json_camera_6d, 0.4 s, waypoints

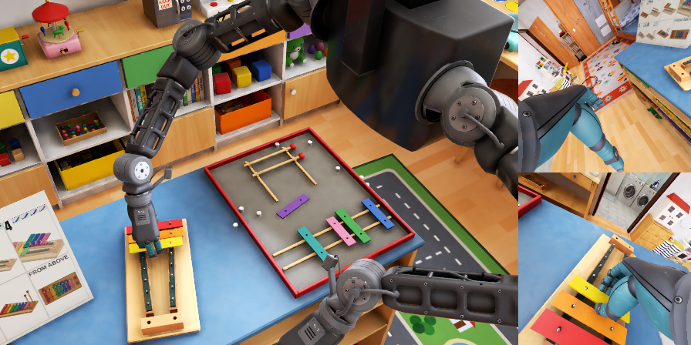R -270 186 1393, 0 58 81, 19 80 -57, 21, tips 16 28 124, 24 65 125, 7 65 126, -10 43 56. L 68 346 973, -1 71 71, 86 -35 36, 96, tips 15 12 123, 21 -106 124, 4 -106 125, -13 -107 122. Camera 1171, 1 -71 -71
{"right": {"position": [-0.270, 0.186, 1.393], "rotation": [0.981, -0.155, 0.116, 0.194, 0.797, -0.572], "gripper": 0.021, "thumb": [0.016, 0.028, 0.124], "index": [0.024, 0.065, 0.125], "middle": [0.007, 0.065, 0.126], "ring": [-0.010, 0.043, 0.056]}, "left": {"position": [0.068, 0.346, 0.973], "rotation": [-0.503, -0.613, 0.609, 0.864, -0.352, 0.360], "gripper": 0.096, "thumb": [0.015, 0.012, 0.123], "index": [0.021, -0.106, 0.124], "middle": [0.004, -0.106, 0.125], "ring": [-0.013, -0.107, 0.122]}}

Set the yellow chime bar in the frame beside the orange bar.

{"right": {"position": [-0.270, 0.185, 1.392], "rotation": [0.981, -0.155, 0.115, 0.193, 0.796, -0.573], "gripper": 0.026, "thumb": [0.016, 0.026, 0.124], "index": [0.024, 0.067, 0.125], "middle": [0.007, 0.067, 0.126], "ring": [-0.010, 0.043, 0.056]}, "left": {"position": [0.068, 0.346, 0.973], "rotation": [-0.503, -0.613, 0.609, 0.864, -0.352, 0.360], "gripper": 0.096, "thumb": [0.015, 0.012, 0.123], "index": [0.021, -0.106, 0.124], "middle": [0.004, -0.106, 0.125], "ring": [-0.013, -0.107, 0.122]}}
